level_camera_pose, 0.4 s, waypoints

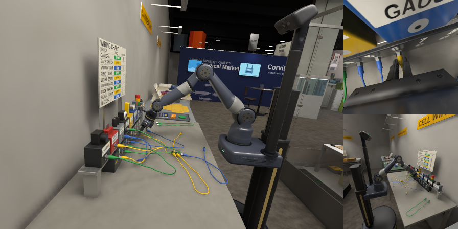R -174 421 1033, -48 88 1, 2 -1 100, 12. Base. Camera 474, 2 26 97, 100 -9 0
R456605508452588501502499600012 B500500500

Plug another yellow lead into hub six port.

R454605508451587502502499600000
